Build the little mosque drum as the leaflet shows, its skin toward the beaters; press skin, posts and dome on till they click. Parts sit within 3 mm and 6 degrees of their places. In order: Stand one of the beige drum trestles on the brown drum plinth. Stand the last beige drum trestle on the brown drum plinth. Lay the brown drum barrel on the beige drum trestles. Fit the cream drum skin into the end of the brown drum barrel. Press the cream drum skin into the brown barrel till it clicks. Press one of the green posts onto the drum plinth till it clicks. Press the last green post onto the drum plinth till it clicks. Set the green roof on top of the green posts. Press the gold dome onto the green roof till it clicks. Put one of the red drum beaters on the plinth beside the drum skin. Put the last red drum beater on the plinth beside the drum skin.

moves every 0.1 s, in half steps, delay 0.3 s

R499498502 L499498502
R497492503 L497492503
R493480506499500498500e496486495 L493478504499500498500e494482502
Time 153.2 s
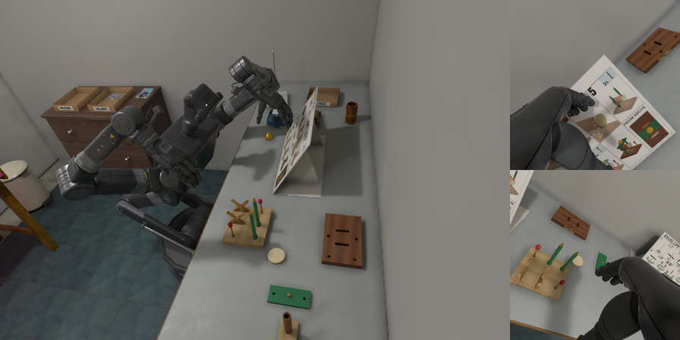C541 R421657427500600500592500462096t515488623i521606624m504606625r487607622l472604602e336655428 L494663497500600500408500538096t515512623i521394624m504394625r487393622l472396602e489658570

R491464507e491468492 L491460507e488468503
R491450507e490450495 L491446507e486458502
R493444506e494440500 L495444505499500498500e486458496
R499442502e494438502 L499444502e486460494
R501446502499500498500e492442502 L501448502e486462496
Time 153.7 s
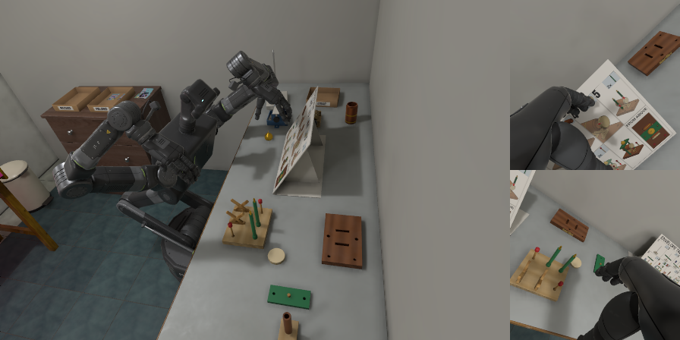C541 R420650427501600500592499462096t515488623i521606624m504606625r487607622l472604602e334649428 L492656497501600500408501538096t515512623i521394624m504394625r487393622l472396602e487652570

R501456502e490448501 L501458502e489464497
R501458502e490448501 L501460502e489466499
R501458502e492448500 L499460502e489466499
R501454502e494446502 L501454502e489464497
R501456502498500501500e494446502 L501456502e489466497
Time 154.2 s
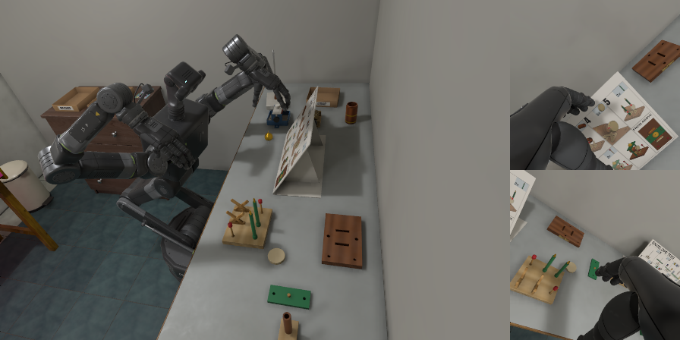C541 R420637427502600500592498462096t515488623i521606624m504606625r487607622l472604602e332634428 L492643497502600500408502538096t515512623i521394624m504394625r487393622l472396602e483642569

R501458502e494448502 L501460504e489466497
R502462501e496450499 L503462503501500502500e491468496
R503458503501500502500e496448499 L502460501e488468495
R502462501e498450499 L504464499e491468496
R504470501e495456495 L504474501e494474500
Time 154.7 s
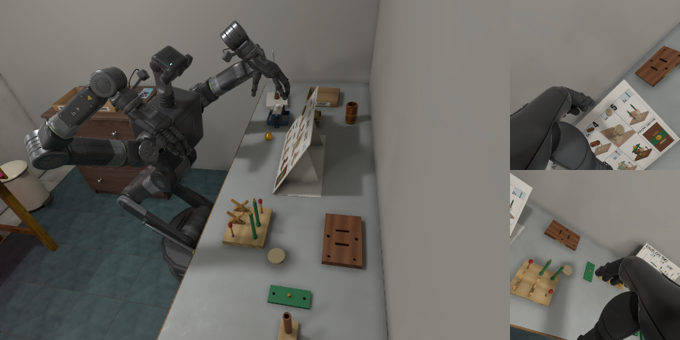C541 R420627427501600499592498462096t515488623i521606624m504606625r487607622l472604602e331619429 L492633497501600500408501538096t515512623i521394624m504394625r487393622l472396602e480632568

R504486501 L504488501
R504496501 L502498501
L502502501501500502500
hold
R497494505500500500500
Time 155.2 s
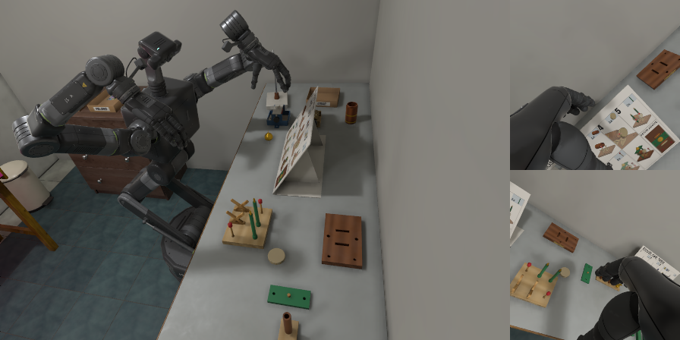C541 R421621427500600499593500462096t515488623i521606624m504606625r487607622l472604602e330611428 L493628497500600500408500538096t515512623i521394624m504394625r487393622l472396602e479628568

hold
hold
B500496503
B500490507
B500483512
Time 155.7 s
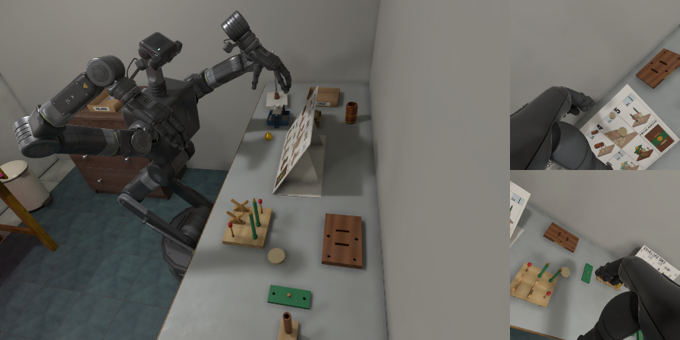C541 R421621427500600500593500462096t515488623i521606624m504606625r487607622l472604602e330611428 L493628497500600501408500538096t515512623i521394624m504394625r487393622l472396602e479628568

B500476516
B501469521
B501463525
B502459528
B502454532
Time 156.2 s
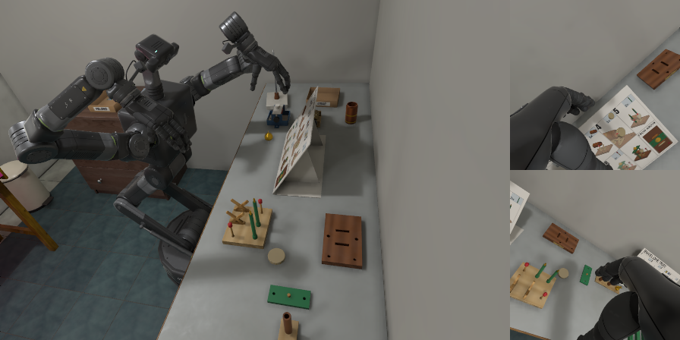C541 R423621420500600499594500467096t515488623i521606624m504606625r487607622l472604602e332611417 L492628494500600500406500534096t515512623i521394624m504394625r487393622l472396602e474628563

B502450535
B502446537
B502442540
B503440541
B503438543
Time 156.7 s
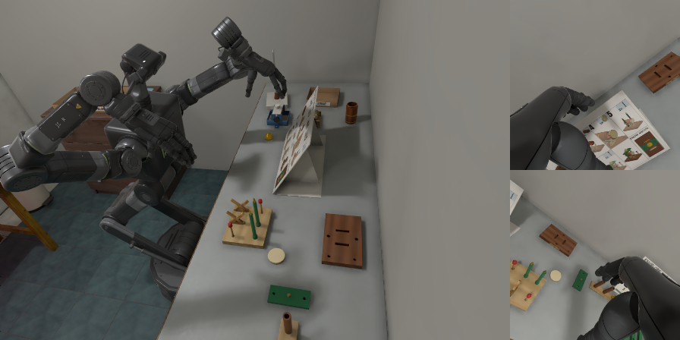C541 R429621402500600499598500479096t515488623i521606624m504606625r487607622l472604602e340611388 L488628484500600500402500522096t515512623i521394624m504394625r487393622l472396602e462628551

B503438543
B503437544
B503438542
B503439542
B502441541
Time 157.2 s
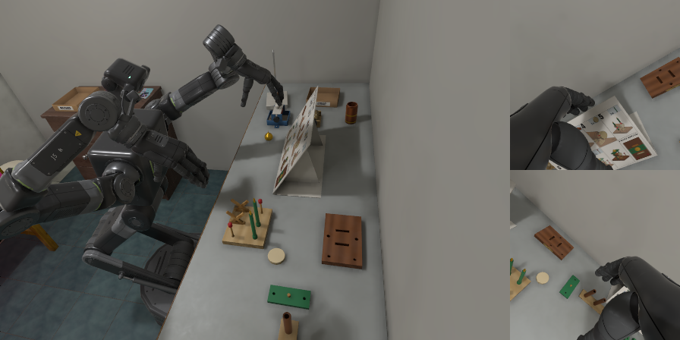C541 R441621380500600500600500495096t515488623i521606624m504606625r487607622l472604602e355611352 L486628470500600500400500506096t515512623i521394624m504394625r487393622l472396602e449628533

B502444539
B502448536
B502452533
B502458529
B501462526
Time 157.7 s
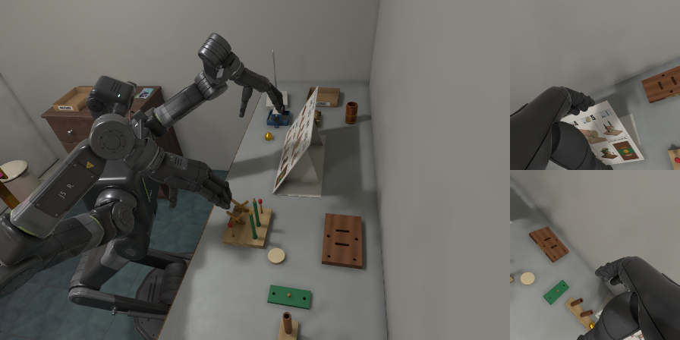C541 R454621362500600500600500510096t515488623i521606624m504606625r487607622l472604602e374610321 L485628458500600500400500490096t515512623i521394624m504394625r487393622l472396602e439628514

B501467523
B501474518
B501480514
B500487509
B500494504
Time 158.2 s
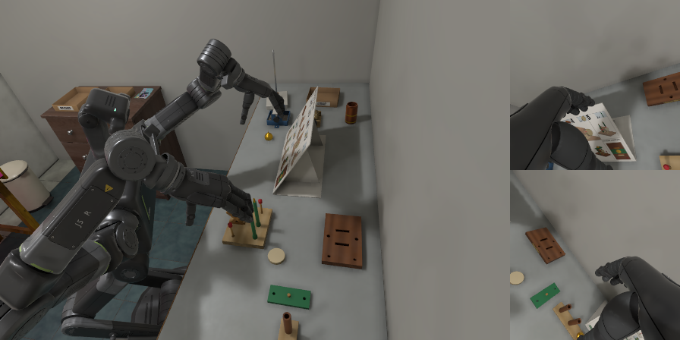C541 R464621351500600500598500519096t515488623i521606624m504606625r487607622l472604602e388610304 L486628450500600500402500481096t515512623i521394624m504394625r487393622l472396602e435628502

hold
hold
hold
hold
R501522498499492498500 L499498498
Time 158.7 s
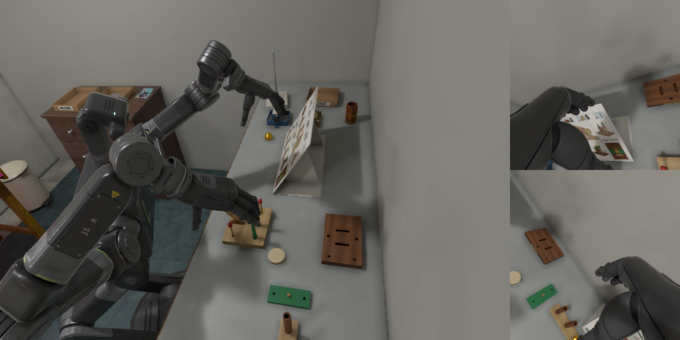C541 R466621351500600500598500521096t515488623i521606624m504606625r487607622l472604602e390610301 L486628449500600500402500479096t515512623i521394624m504394625r487393622l472396602e434628500

R502550499497482497500
R506580498495472495500
R507596496495466495500
R509606493494464493500
R507606496494464493500
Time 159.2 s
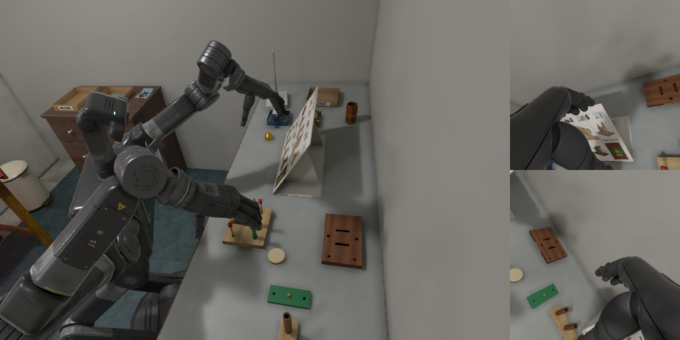C541 R467631350503600498595498532096t515488623i521606624m504606625r487607622l472604602e392619295 L486628449500600500402500479096t515512623i521394624m504394625r487393622l472396602e434628499

R505596496494466493500
R503582497495472495500
R504574501495474495500
R506580500493470496500e576662520
R508588498493468496500e555658532
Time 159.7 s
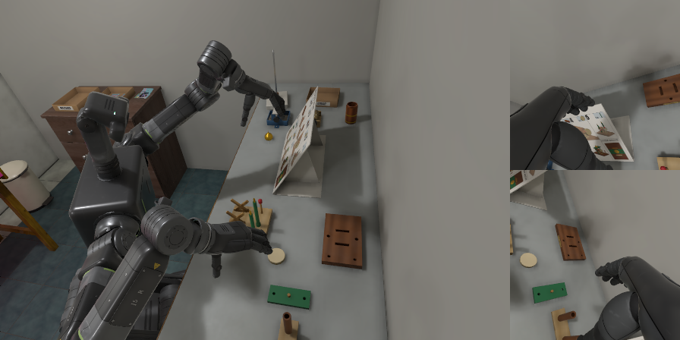C541 R470657347509599495581496559096t515488623i521606624m504606625r487607622l472604602e404651285 L487628449500600500402500479096t515512623i521394624m504394625r487393622l472396602e434628499

R505578495495474497500
R501560498495480497500
R499532498497488497500
R498510501
hold
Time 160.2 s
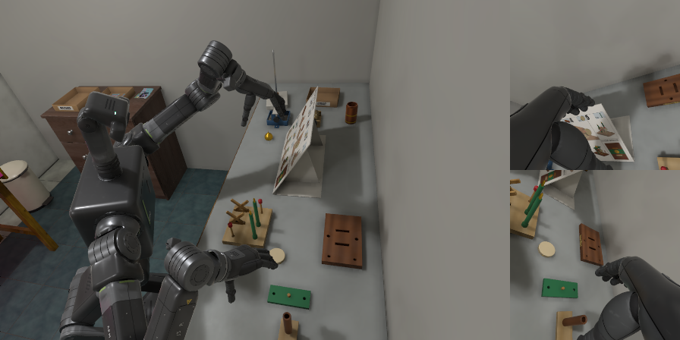C541 R472677347514599493564496576096t515488623i521606624m504606625r487607622l472604602e415686292 L487628449499600500402500479096t515512623i521394624m504394625r487393622l472396602e434628500

hold
hold
hold
R497496503
R495494504
hold
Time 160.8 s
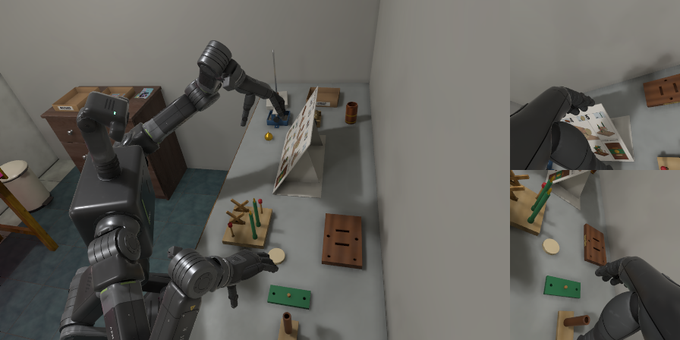C541 R472679346515599493563496578096t515488623i521606624m504606625r487607622l472604602e415688292 L487628449499600500402500479096t515512623i521394624m504394625r487393622l472396602e434628499

hold
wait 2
Ri498500500m500487500r500495501
Ri496500500m500461491r500472499l501485506
Ri495500500m501444468r501440477l505454502
Rm502455454r502442452l507437477
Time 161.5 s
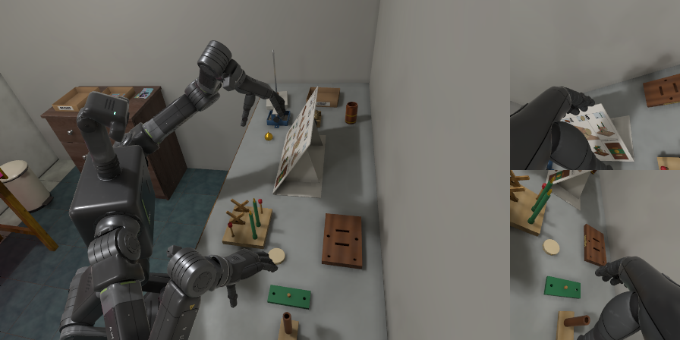C541 R472678347515599493563496578096t515488623i521606624m504603625r487606622l472604602e415687292 L487628449499600500402500479096t515512623i521394624m504394625r487393622l472396602e434628499

Ri498500500m502479461r505468448l506454454
Rm501495480r502494469l504483459
Rr500500490l501500481
Rr500500498l500502495
R496500509498498501500t500504501i500496501r500500499l501501497
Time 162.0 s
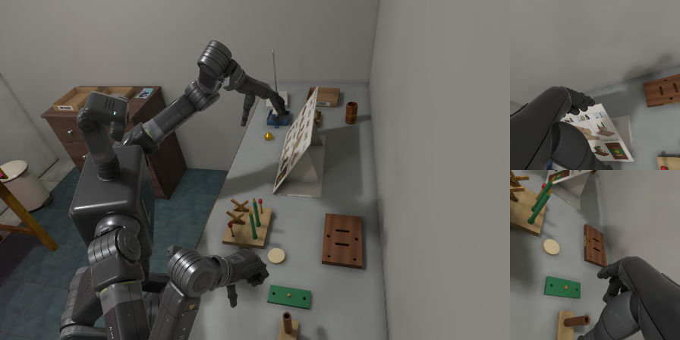C541 R472678347515599493563496578072t515488623i515605624m506544576r490540569l478537566e415687292 L487628449499600500402500479096t515512623i521394624m504394625r487393622l472396602e434628499

R492502529498496501500t500510502i500490502
R488506553498494499500t500512501i500489501
R483510580499490498500t500513500i500487500
R480514595499488498500t500510500i500489500e530468504
R477516602499488498500t500511500i500488500e559490525
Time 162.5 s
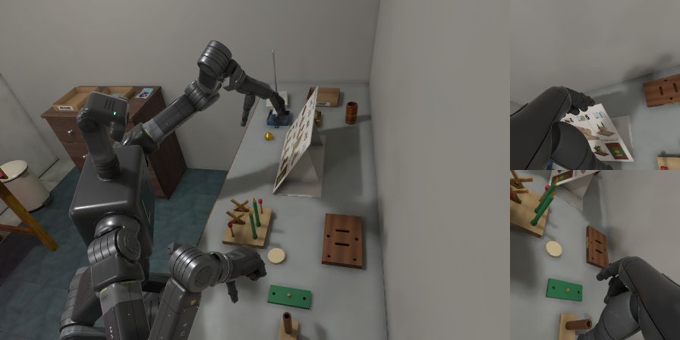C541 R470680354515599492560497580055t515499625i515594626m506544575r490540567l479539560e416684291 L487628449499600500402500479096t515512623i521394624m504394625r487393622l472396602e434628499

R479516608499486496500t500513500i500488500e585514549
R479514608499486496500t500511500i500488500e599528569
R478514610499486496500t500510500i500488500
R476516607499486498500t500509500i500490500
R476516607499486498500t500509500i500495500
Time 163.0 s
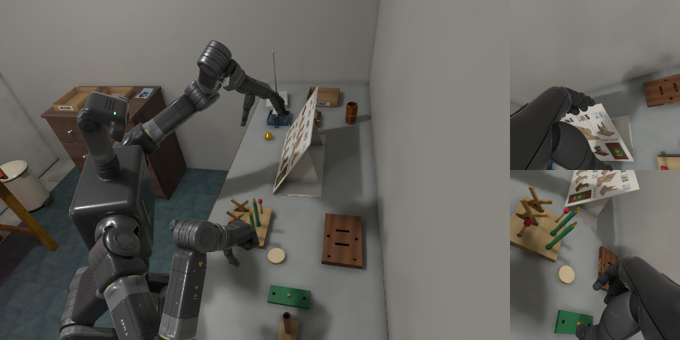C541 R466684378518598492551497586030t515515625i515576625m506544575r490540567l479539560e433683300 L487628449500600500402500479096t515512623i521394624m504394625r487393622l472396602e434628499

R475516607497488497500t500502499i500496499r500500499
R476516605497488497500t501513496i502483495m500500498r500500498l500500498e565504598
R476518605499486496500t500502500i500499500m500500499r499500500l499500500e553502597
R477522602499486498500t501512498i501492498m500500499r500500499l500500499
R477526602499486498500t499495502i498508502m500500501r500500501l500500501
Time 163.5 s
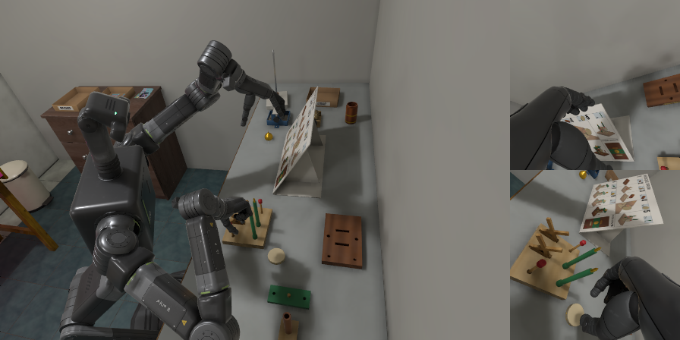C541 R461689405520598492541499591011t516527623i516562624m506544574r490540566l479539559e454687325 L487628449499600500402500479096t515512623i521394624m504394625r487393622l472396602e434627499

R479530602499488498500t499496501
R479536600499488496500
R480538595499488496500
R480542591499488498500
R483540580499490498500
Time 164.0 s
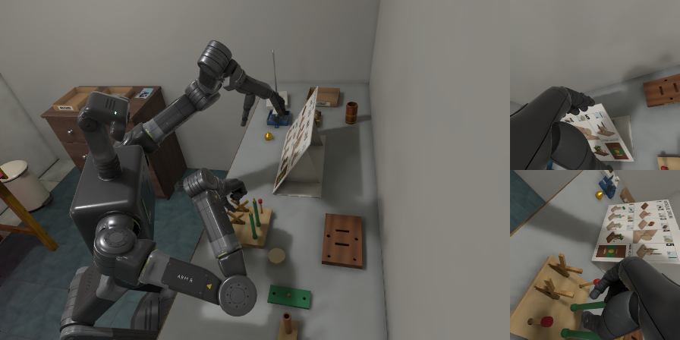C541 R456697432523597493530500595012t515528624i515565625m506544574r490540566l479539560e463690351 L487628449499600500402500479096t515512623i521394624m504394625r487393622l472396602e434627499

R486532560499492498500
R491520540
R495508518
R499500502502498499500
R498498499
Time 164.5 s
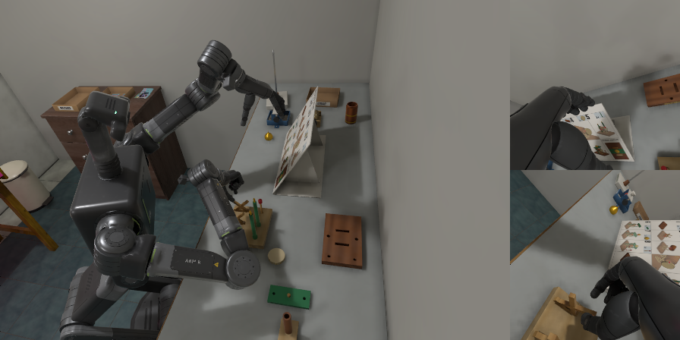C541 R452706451525597493523501597013t515527624i515566625m506544574r490540566l479539560e463694366 L487628449500600500402500479096t515512623i521394624m504394625r487393622l472396602e434627499

hold
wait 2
R499498498
hold
R499498496
hold
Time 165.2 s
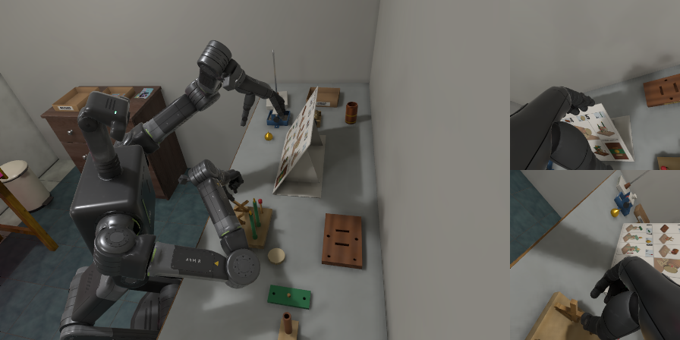C541 R452706451525597494522500598013t515527624i515566625m506544574r490540566l479539560e462694366 L487628449500600500402500479096t515512623i521394624m504394625r487393622l472396602e434627499

hold
hold
R504514499
R508532498
R512546497
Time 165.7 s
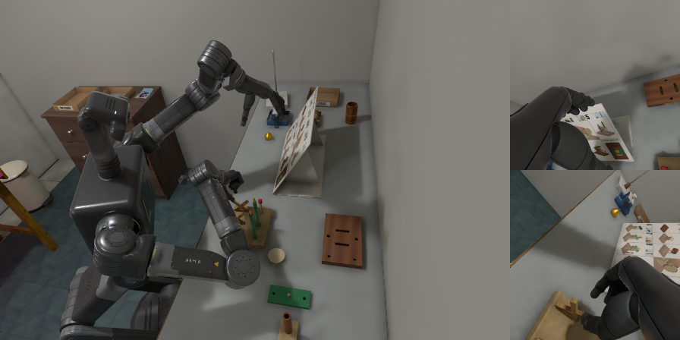C541 R452706451525597494522500598013t515527624i515566625m506544574r490540566l479539560e462694366 L487628449500600500402500479096t515512623i521394624m504394625r487393622l472396602e434627499

R513550496t500503500i500498500
R512544499t500506500i500496500
R508534498500502500500
R504518499t500505500i500496500
Rt500504500i500496500
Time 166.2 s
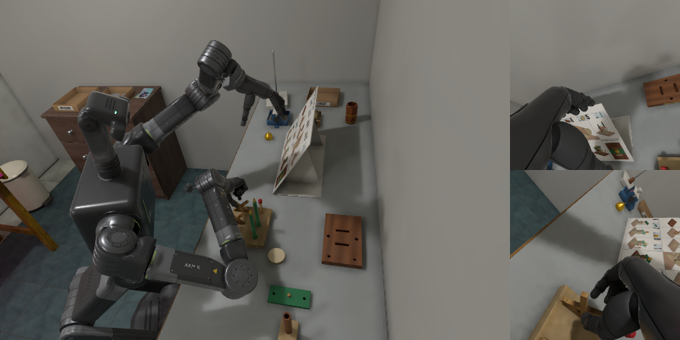C541 R455717450525597494522500598009t515530624i515564625m506544574r490540566l479539560e459700360 L487628449499600500402500479096t515512623i521394624m504394625r487393622l472396602e434627499

Rt500504500i500496500
Rt500504500i501496500
Rt500504500i501496500
Rt500505500i501495500
Rt500503499i500497499
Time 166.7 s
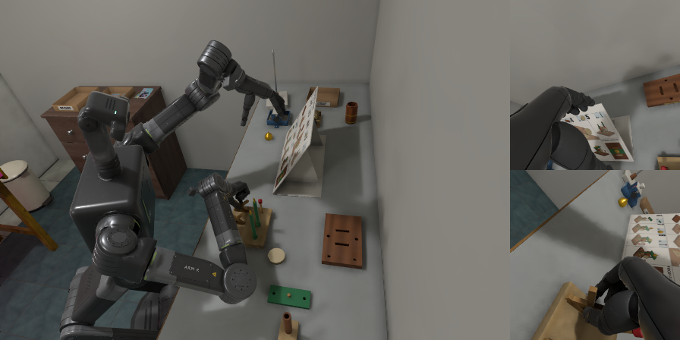C541 R456720450525597494523500597000t515536624i516558625m506544574r490540566l479539560e459701360 L487628449500600500402500479096t515512623i521394624m504394625r487393622l472396602e434627499

Rt501508497i501492497m500500498r500501498l500500498
Rt501512495i502488495m500500497r500500497l501500497
R498486501t501512495m500500497r500500497
R498464501t501513495i502488495m500500497r500500497l501501497
R498442501t501513496m500500497r500500497
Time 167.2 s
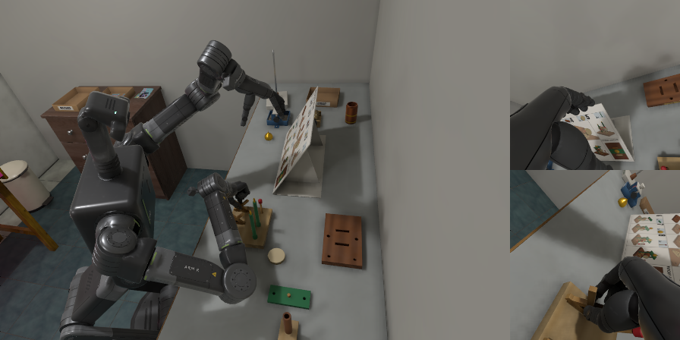C541 R456719450525597494523500597000t515538624i516556625m506544572r490540564l479539558e459701360 L487628449500600500402500479096t515512623i521394624m504394625r487393622l472396602e434627499

R498430499m500500497r500500497l500500498
R502416499i502488496m500500497r500500497l500500498
R506404498
R530414489m500500497r500501497l500501498
R564444475
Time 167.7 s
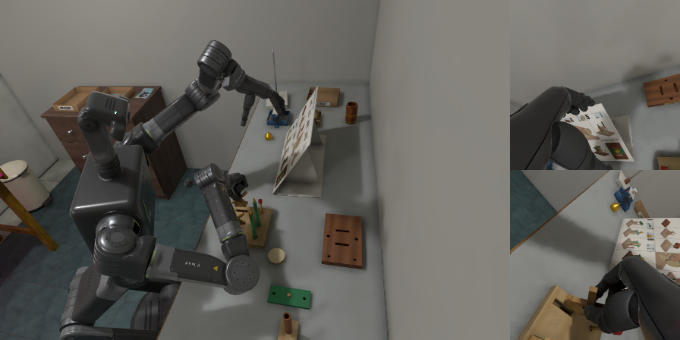C541 R456705450525597494523500597000t515538624i516556625m506544568r490540560l479540554e463694364 L487628449500600500402500479096t515512623i521394624m504394625r487393622l472396602e434627499

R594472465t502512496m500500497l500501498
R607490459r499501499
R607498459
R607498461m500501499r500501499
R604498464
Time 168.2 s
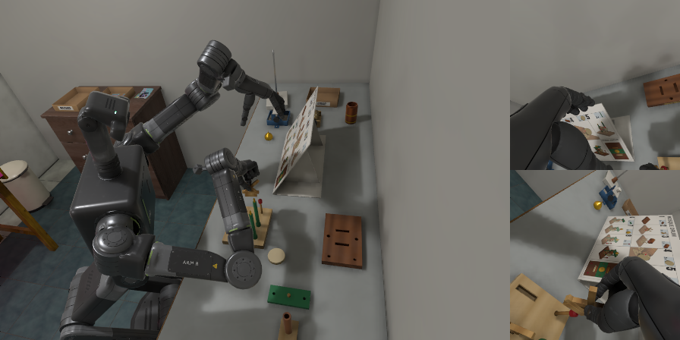C541 R474692444525597494522501597000t515539624i517556625m506544564r490541557l478541552e465686358 L487628449500600500402500479096t515512623i521394624m504394625r487393622l472396602e434627499

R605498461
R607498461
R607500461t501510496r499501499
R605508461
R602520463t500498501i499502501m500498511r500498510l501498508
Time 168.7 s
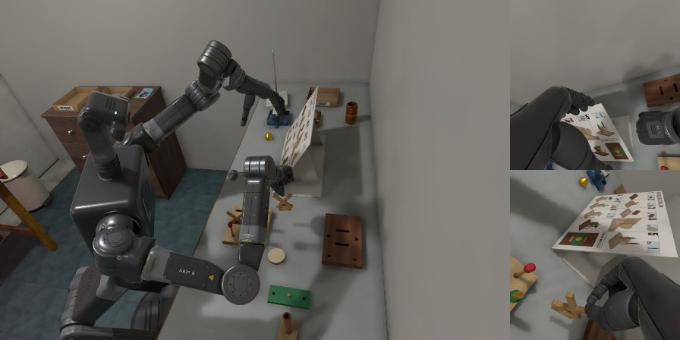C541 R502692434525597494522501597000t515542623i517552624m506545563r490542556l478541551e465684350 L487628449500600500402500479096t515512623i521394624m504394625r487393622l472396602e434627499

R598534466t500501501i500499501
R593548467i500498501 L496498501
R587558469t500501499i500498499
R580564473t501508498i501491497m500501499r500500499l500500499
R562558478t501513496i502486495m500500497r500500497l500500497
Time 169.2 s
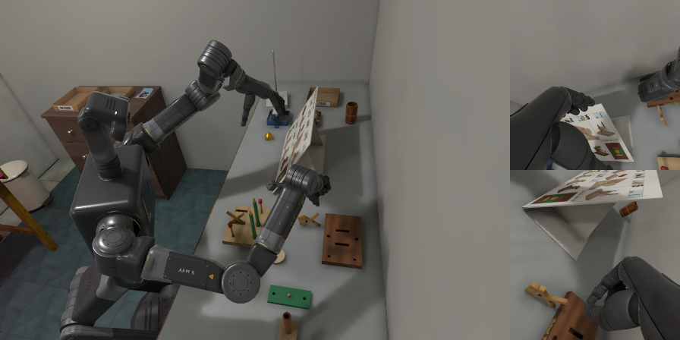C541 R529699424524597494522501597000t515541624i517554626m506543573r490540565l479539559e465682352 L487628449500600500402500479096t515512623i521394624m504394625r487393622l472396602e434627499

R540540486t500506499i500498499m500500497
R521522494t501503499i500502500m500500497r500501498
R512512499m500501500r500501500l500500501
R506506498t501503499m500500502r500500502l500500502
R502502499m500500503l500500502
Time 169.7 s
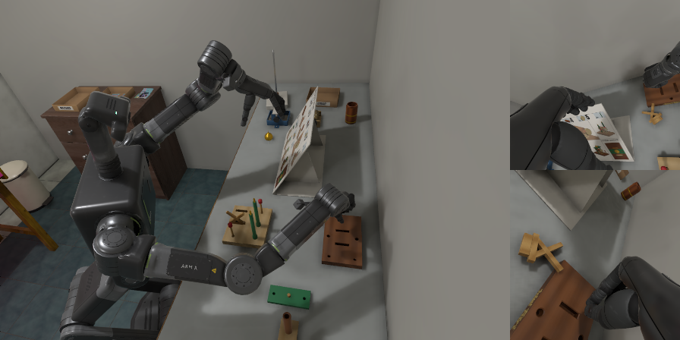C541 R544712418524597494522500597000t514539625i517550625m506543570r490540563l479539556e466683357 L487628449499600500402500479096t515512623i521394624m504394625r487393622l472396602e434627499

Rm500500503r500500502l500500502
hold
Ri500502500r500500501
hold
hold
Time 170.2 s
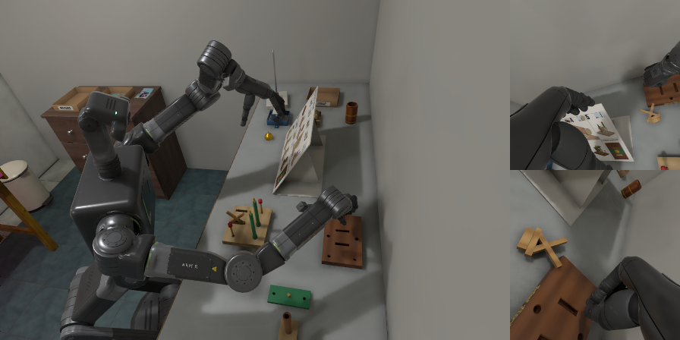C541 R545714418525597494522500597000t514539625i517550625m506544574r490541565l478539559e466683358 L486628449500600500402500479096t515512623i521394624m504394625r487393622l472396602e434627499

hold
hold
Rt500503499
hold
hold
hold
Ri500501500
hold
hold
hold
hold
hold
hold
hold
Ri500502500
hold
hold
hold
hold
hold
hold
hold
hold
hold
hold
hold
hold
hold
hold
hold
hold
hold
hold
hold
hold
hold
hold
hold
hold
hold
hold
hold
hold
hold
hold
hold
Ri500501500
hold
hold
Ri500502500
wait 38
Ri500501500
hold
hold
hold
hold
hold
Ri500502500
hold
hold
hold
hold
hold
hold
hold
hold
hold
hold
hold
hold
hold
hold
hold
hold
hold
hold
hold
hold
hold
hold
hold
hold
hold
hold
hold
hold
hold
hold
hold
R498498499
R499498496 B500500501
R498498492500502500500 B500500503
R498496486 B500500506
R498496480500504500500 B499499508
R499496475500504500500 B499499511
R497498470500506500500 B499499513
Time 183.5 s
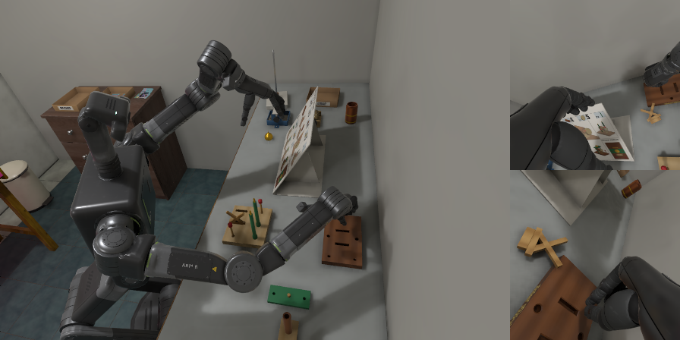C541 R545714418525597494523501597000t514539625i518550625m506544574r490540566l478539559e466683358 L486628450499600500402500479096t515512623i521394624m504394625r487393622l472396602e433627500

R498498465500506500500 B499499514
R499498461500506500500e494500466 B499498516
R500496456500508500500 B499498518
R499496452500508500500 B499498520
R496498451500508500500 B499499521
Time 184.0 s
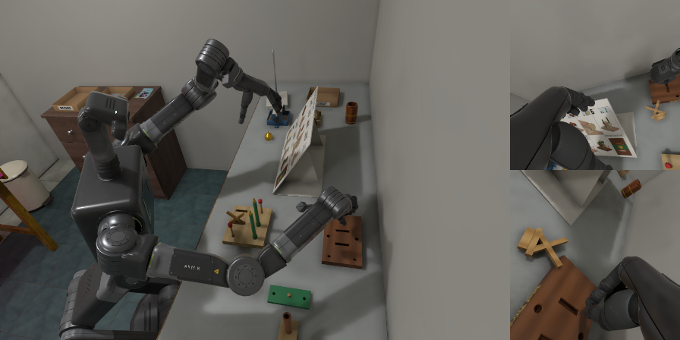C541 R545714418525597494522501597000t514539625i518550625m506544574r490540566l478539559e468684355 L484628455500600500403500474096t515512623i521394624m504394625r487393622l472396602e429627502

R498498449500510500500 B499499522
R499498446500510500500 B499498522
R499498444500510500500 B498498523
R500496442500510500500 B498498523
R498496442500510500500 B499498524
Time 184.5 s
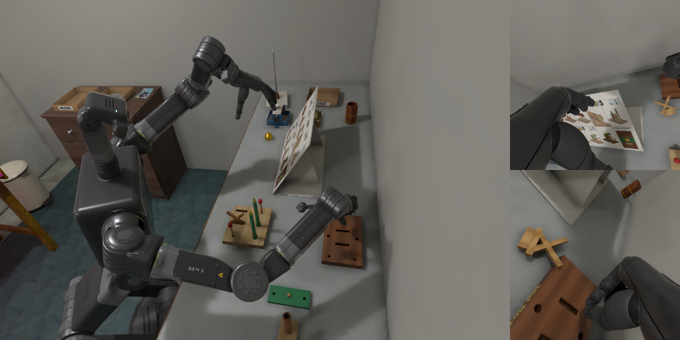C541 R545714418525597494523500597000t514539625i518550625m506544574r490540566l478539559e471686352 L480628464500600500406500466096t515512623i521394624m504394625r487393622l472396602e421627506

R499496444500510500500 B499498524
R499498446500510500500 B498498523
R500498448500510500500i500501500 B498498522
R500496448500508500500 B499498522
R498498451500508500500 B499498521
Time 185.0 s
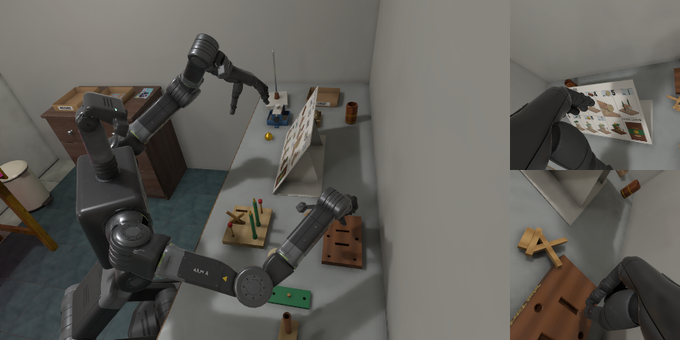C541 R545714418525597494523500597000t514539625i518550625m506544574r490540566l478539559e473687349 L476628472499600500409500459096t515512623i521394624m504394625r487393622l472396602e413628510

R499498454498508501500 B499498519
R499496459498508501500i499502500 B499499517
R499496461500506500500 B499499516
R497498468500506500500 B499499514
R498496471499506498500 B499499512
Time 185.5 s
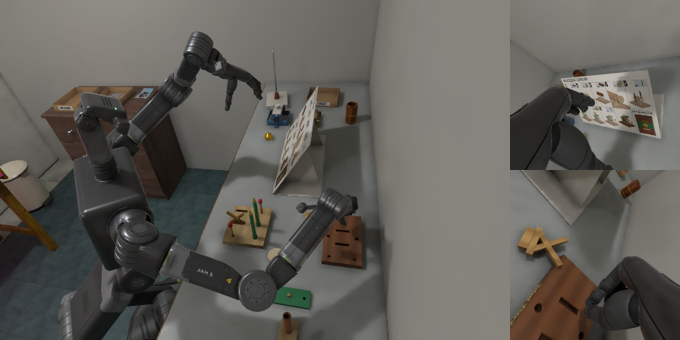C541 R545714417525597494523500597000t514539625i518550625m506544574r490540566l478539559e475687347 L471628479499600500412500452096t515512623i521394624m504394625r487393622l472396602e405628512

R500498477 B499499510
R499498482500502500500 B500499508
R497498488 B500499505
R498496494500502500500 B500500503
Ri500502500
